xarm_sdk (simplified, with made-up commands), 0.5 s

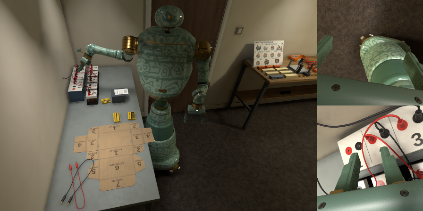R -125 -703 225, 31 -52 -79, -95 -12 -30, 32. L 282 237 121, 19 0 -98, 0 -100 0, 110. Base. Camera 1244 -13 1036, -77 0 -64, -5 100 6
right.set_servo_cartesian([-124.9, -703.0, 225.0, -159.5, -32.2, -93.9])
right.set_gripper_position(251)
left.set_servo_cartesian([282.2, 236.6, 121.3, 179.7, -11.2, 0.3])
left.set_gripper_position(850)
base.move(0.0, 0.0, 0.0)

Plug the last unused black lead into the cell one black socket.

right.set_servo_cartesian([13.7, -659.9, 233.6, -142.0, -2.2, -99.5])
left.set_servo_cartesian([282.5, 236.7, 121.4, 179.7, -11.2, 0.3])
base.move(0.1, 0.1, 0.0)
